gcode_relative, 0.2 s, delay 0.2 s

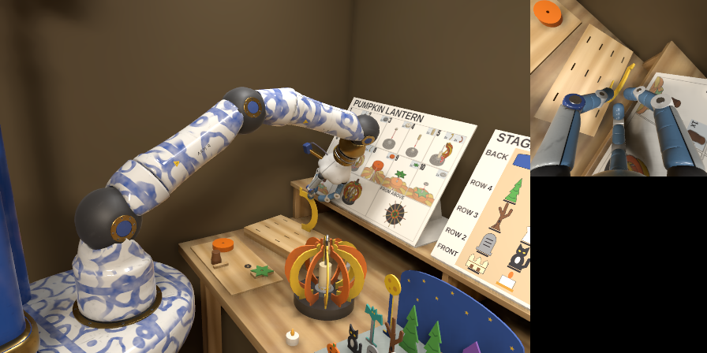R 675 -29 152, 10 57 -82, 98 -18 0, 18, tips 0 -17 147, 15 8 147, -15 8 146. Base. Camera -342 -685 616, 73 60 -33, 64 -77 1

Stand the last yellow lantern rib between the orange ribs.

G91 G1 X1.2 Y4.5 Z-7.8 A0.0 B0.0 C0.0 S16.4
M100 (thumb) 0.0 1.4 0.6
M100 (middle) 1.4 -0.4 -0.8
